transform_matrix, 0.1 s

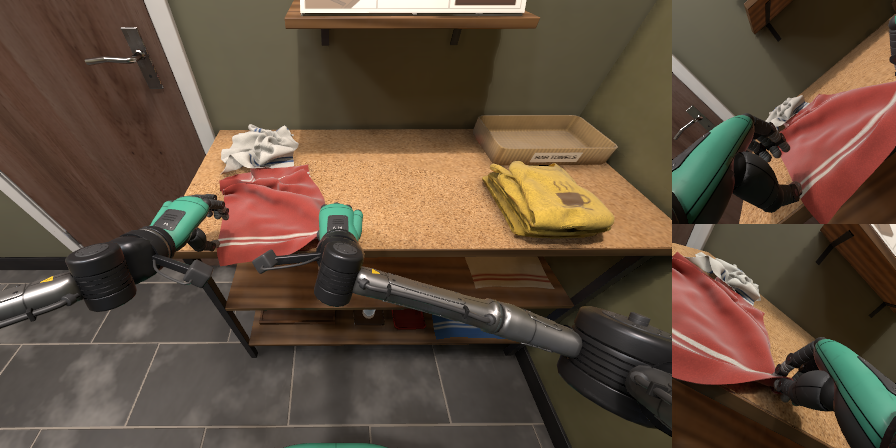R 522 8 827, 41 -2 -91, 91 -1 41, 0, tips 19 53 123, 27 61 127, 4 44 123, -13 46 122, -27 49 109. L 514 229 856, 48 -8 -87, -86 15 -49, 40, tips 15 -19 124, 21 -74 125, 4 -74 125, -12 -75 121, -27 -77 109. Base. Head 0 38. Camera 157 0 1258, 68 0 -74, 0 -100 0
right matrix: 0.016 0.911 0.412 0.522 1.000 -0.011 -0.015 0.008 -0.009 0.412 -0.911 0.827; gripper: 0.000; thumb: 0.019 0.053 0.123; index: 0.027 0.061 0.127; middle: 0.004 0.044 0.123; ring: -0.013 0.046 0.122; little: -0.027 0.049 0.109
left matrix: -0.168 -0.862 0.479 0.514 -0.986 0.149 -0.078 0.229 -0.004 -0.485 -0.874 0.856; gripper: 0.040; thumb: 0.015 -0.019 0.124; index: 0.021 -0.074 0.125; middle: 0.004 -0.074 0.125; ring: -0.012 -0.075 0.121; little: -0.027 -0.077 0.109
base: 0.000 0.000 0.000
head: 0.000 0.661

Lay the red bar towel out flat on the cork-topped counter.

right matrix: 0.017 0.912 0.410 0.522 1.000 -0.011 -0.016 0.008 -0.010 0.411 -0.912 0.827; thumb: 0.020 0.080 0.106; index: 0.019 0.035 0.116; middle: 0.005 0.040 0.121
left matrix: -0.089 -0.833 0.547 0.490 -0.996 0.079 -0.041 0.230 -0.009 -0.548 -0.836 0.846
